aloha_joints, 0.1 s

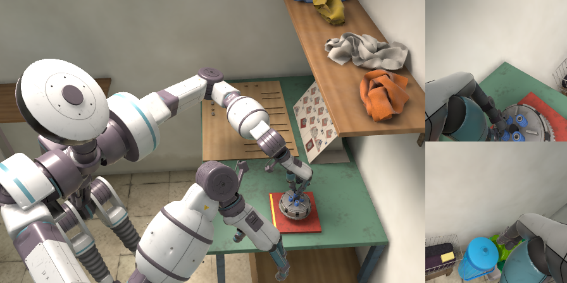R joints 108 14 -58 105 52 -114 70, 686 100 458, 0 1 -100, 100 0 0, 119, tips 21 -14 152, 30 130 154, 6 130 155. L joints -18 71 34 123 43 -68 58, 531 584 131, 0 0 -100, -86 -51 0, 0, tips 14 -47 154, 33 -65 156, 8 -55 87. Torso joints 474. Base. Camera 959 -336 1351, -50 52 -69, 75 66 -4
[-0.314, 1.246, 0.601, 2.145, 0.751, -1.192, 1.008, 0.00, 0.014, -0.047, 0.154, 0.033, -0.065, 0.156, 0.008, -0.055, 0.087, 1.889, 0.252, -1.017, 1.829, 0.902, -1.982, 1.226, 1.00, 0.021, -0.014, 0.152, 0.030, 0.130, 0.154, 0.006, 0.130, 0.155, 0.474, 0.000, 0.000, 0.000]

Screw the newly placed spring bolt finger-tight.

[-0.313, 1.248, 0.597, 2.142, 0.750, -1.189, 1.009, 0.00, 0.008, -0.048, 0.153, 0.037, -0.066, 0.155, 0.009, -0.055, 0.087, 1.889, 0.251, -1.017, 1.828, 0.902, -1.982, 1.225, 1.00, 0.021, -0.014, 0.152, 0.030, 0.130, 0.154, 0.006, 0.130, 0.155, 0.474, 0.000, 0.000, 0.000]
